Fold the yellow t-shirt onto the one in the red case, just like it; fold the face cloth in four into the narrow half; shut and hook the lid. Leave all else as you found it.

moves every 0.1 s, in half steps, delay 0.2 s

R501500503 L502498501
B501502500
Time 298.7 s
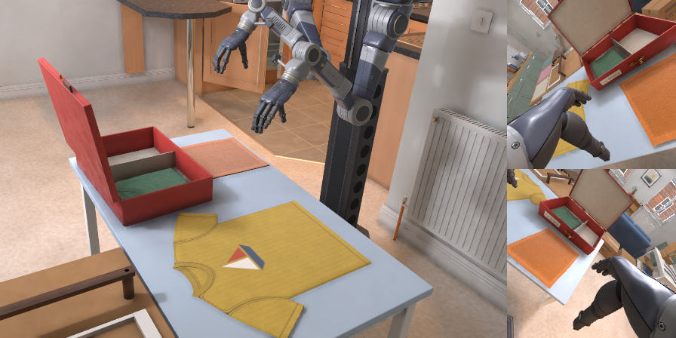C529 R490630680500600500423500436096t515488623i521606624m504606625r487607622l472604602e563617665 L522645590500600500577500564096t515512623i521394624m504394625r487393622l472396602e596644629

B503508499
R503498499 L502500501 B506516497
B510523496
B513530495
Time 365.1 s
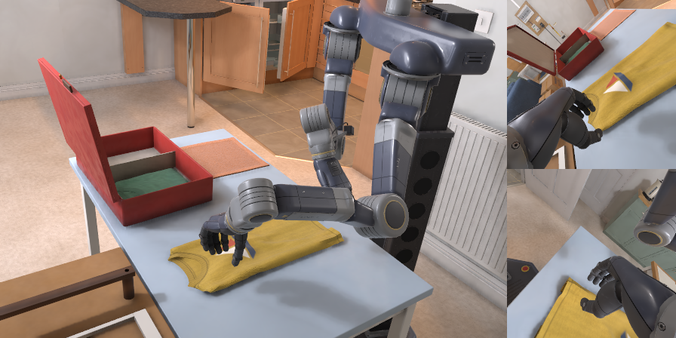C529 R563668510495600509553510416036t515521624i521573625m504572625r487573622l472575609e570657585 L498668458500600500554500416036t515479624i521428625m504427625r488427622l473425609e577639460

B511468546
B515460557
B517455564
B518454566
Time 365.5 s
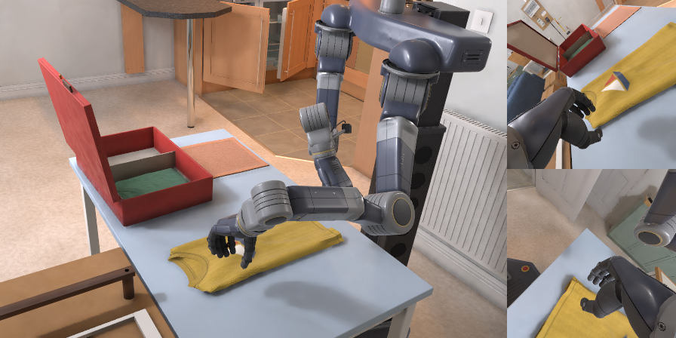C529 R563668517494599508564510424036t515521624i521573625m504572625r487573622l472575609e560658592 L506668456500600500565500424036t515479624i521428625m504427625r488427622l473425609e584639469

B517456563
B515461557
B511469546
B508479531
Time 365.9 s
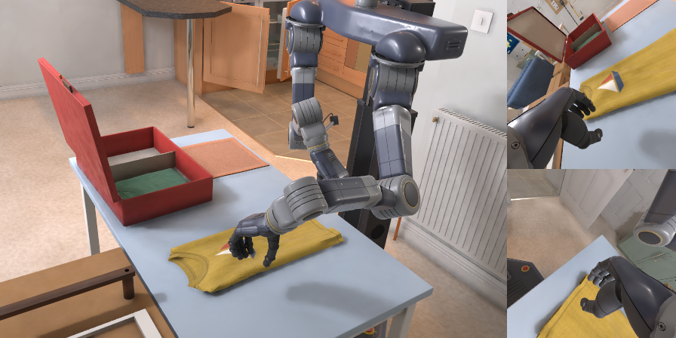C529 R562668527493600507576510436036t515521624i521573625m504572625r487573622l472575609e545657600 L516668457500600500577500436036t515479624i521428625m504427625r488427622l473425609e592639484

B504490515
hold
hold
hold
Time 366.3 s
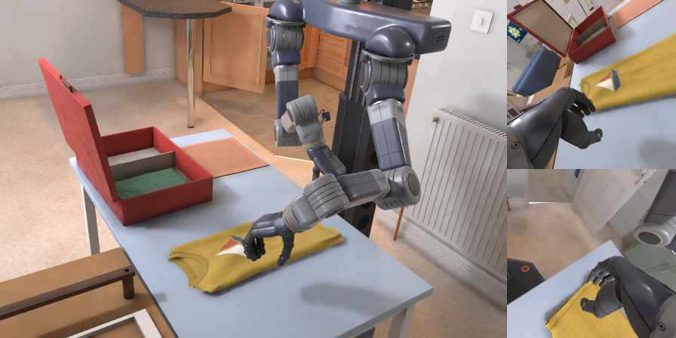C529 R561668530492600506581510443036t515521624i521573625m504572625r487573622l472575609e540657602 L521668457500600500582500442036t515479624i521428625m504427625r488427622l473425609e594639489

L500498504
hold
hold
hold
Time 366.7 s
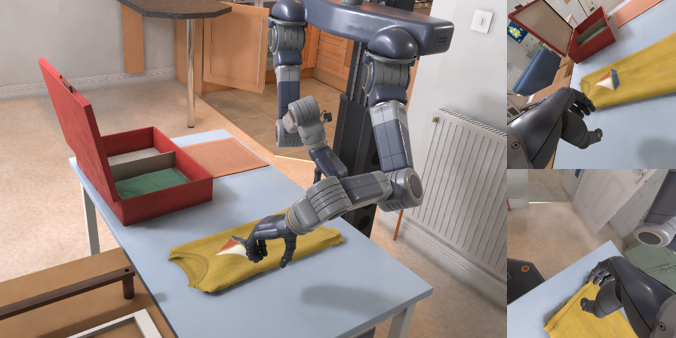C529 R561668530492599506581510442036t515521624i521573625m504572625r487573622l472575609e540657602 L522668457500600500582500442036t515479624i521428625m504427625r488427622l473425609e594639489

hold
R471500501498516499500t500496500i500504500m500504500r500504500l500504500 L508498521500494500500t500504500i500496500m500496500r500496500l500496500
R440500499497532498500 L513500540500486500500
R430500500496538500500 L514502548500484500500
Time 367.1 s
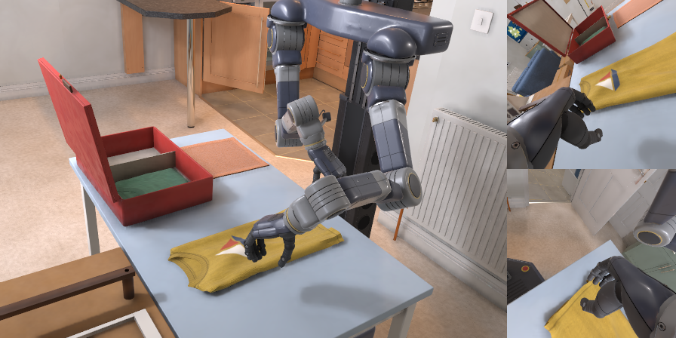C529 R559668530493600506578509438038t515521624i521573625m504573625r487574622l472576609e539658603 L522668458500600500583500444037t515479624i521427625m504427625r487427622l473424609e595640490

R434500501497538501500 L512502547500484500500
R438502498498538499500 L512502542500484500500
R439504496497538498500 L514504539500486500500
R442506496496538500500 L513506538500486500500
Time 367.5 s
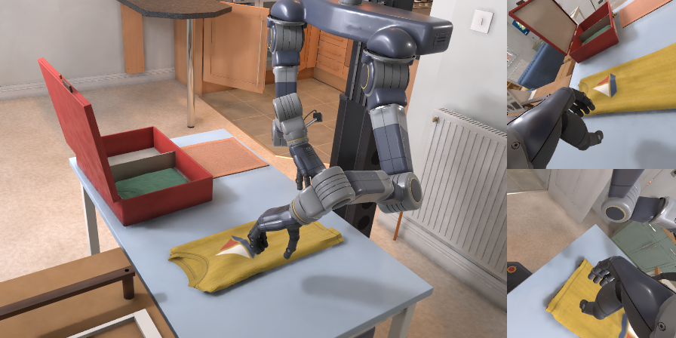C529 R546669529495600506560508420044t515517624i521576625m504576625r487577622l472579609e537660607 L525669467500600500588500453044t515482624i521424625m504423625r487424622l473421609e599648499

R445504498496538500500 L511506537500484500500
R448504497497538501500 L508508533500484500500
R452504495497538501500 L508510530501486498500
R456506492496538500500 L506510529501486498500
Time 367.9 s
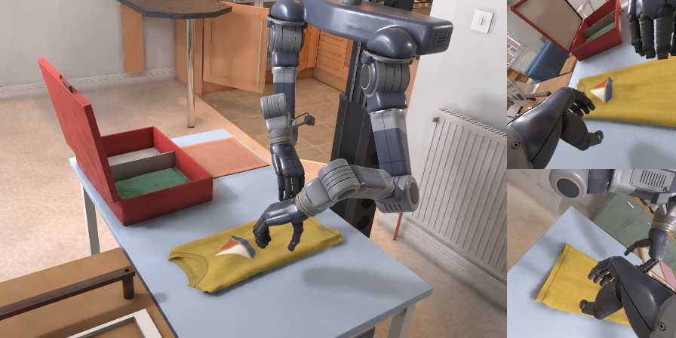C529 R533670528498600504534505406044t515517624i521577625m504576625r487577622l472579609e536661611 L527671475499600500593501464044t515482624i521424625m504423625r487424622l473421609e601654509

R458508492496538500500 L505510526500484500500
R461508491496538500500 L505510524500484500500
R465508488497538498500 L502510520500486500500
R470508487497538498500 L500512516498486499500
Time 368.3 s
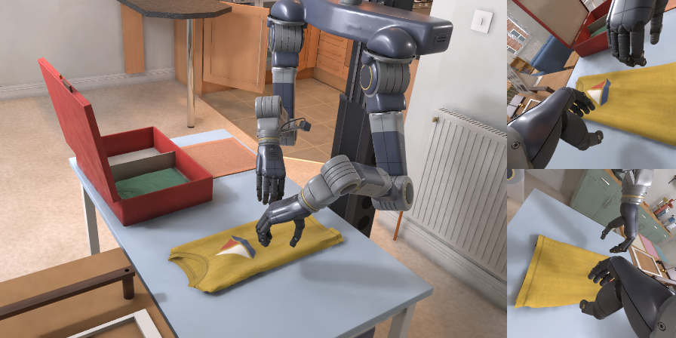C529 R522672525499600502502502400044t515517624i521577625m504576625r487577622l472579609e536662613 L528673481500600500597500477044t515482624i521424625m504423625r487424622l473421609e601658518

R474508485497536501500 L499512513498486499500
R476512486497526501500 L497512512500488500500
R479514485499516502500e508496491 L497514510500490500500
R479520485500514500500 L497518510500492500500
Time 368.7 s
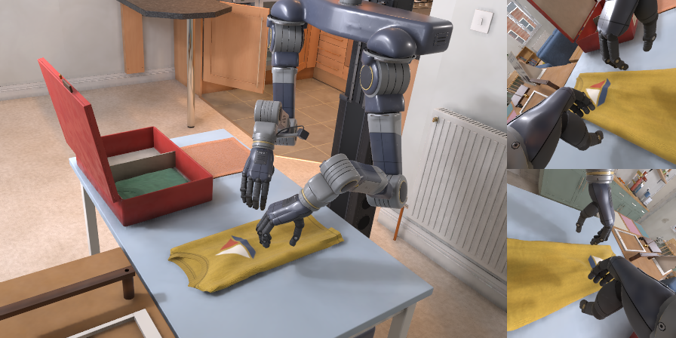C529 R516674522500600500478500403044t515517624i521577625m504576625r487577622l472579609e536661612 L528676483500600500599500486044t515482624i521424625m504423625r487424622l473421609e600661526

R481526484500512500500 L497522510500492500500
R481532484499512502500 L498524508500492500500
R485534486499512502500 L498526508500492500500
R487536487500514500500 L499528506500494500500
